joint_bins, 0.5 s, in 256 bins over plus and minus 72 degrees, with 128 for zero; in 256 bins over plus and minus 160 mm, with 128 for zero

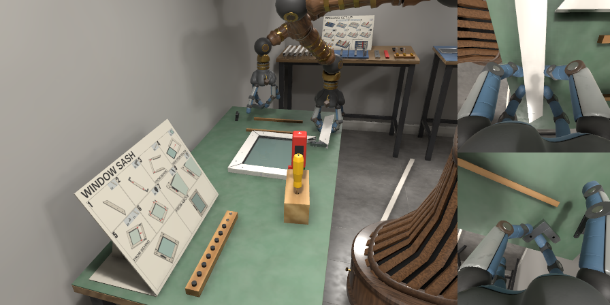R joints 11 85 -121 57 103 -61 55, 819 -64 60, 0 0 -100, 98 -19 0, 13, tips 0 -16 178, 122 0 174, 0 16 178, -123 0 173. L joints 12 89 -131 112 71 -54 -19, 476 -7 16, 0 2 -100, 57 82 2, 49, tips 0 36 178, 35 -3 177, 3 -33 176, -36 3 176. Torso joints 462. Base. Camera 84 1424 653, 48 -74 -46, -85 -52 -6

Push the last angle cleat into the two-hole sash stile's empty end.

129 126 132 129 123 126 49 0 128 128 128 126 128 129 128 128 128 131 128 129 128 128 128 128 128 128 128 44 128 128 128 128 128 128 128 128 128 128 128 128 128 128 128 128
